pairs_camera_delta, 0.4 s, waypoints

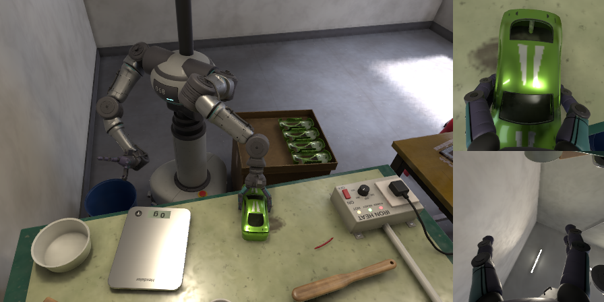R -364 35 1008, -19 0 -98, 96 22 -19, 83, tips 0 -50 96, 8 49 97, -8 49 97. L 76 155 866, -4 98 17, -100 -5 2, 65, tips 0 38 97, 8 -39 97, -8 -39 97. Camera 1491, 3 -71 -70

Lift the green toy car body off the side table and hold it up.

R: position x=+0 y=+0 z=+0 | L: position x=+0 y=-2 z=-3 rotation rx=+0.0 ry=-0.1 rz=+0.1 grip=-15 thumb thumb_x=+0 thumb_y=-30 thumb_z=-4 index index_x=+0 index_y=+25 index_z=-1 middle middle_x=+0 middle_y=+27 middle_z=-2
